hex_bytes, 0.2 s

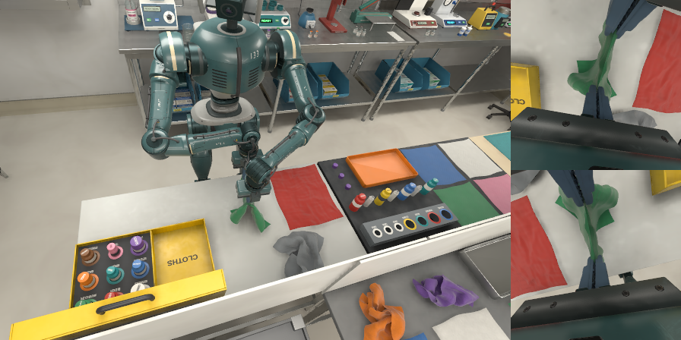R 66 821 623, 3 99 -14, -97 0 -22, 2. L 83 819 523, -1 99 15, 98 -2 21, 2. Base. Camera 961, 10 77 63, 99 -13 0

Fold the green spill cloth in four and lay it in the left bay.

800800800800800800FFF800800800800800800ABF800800800
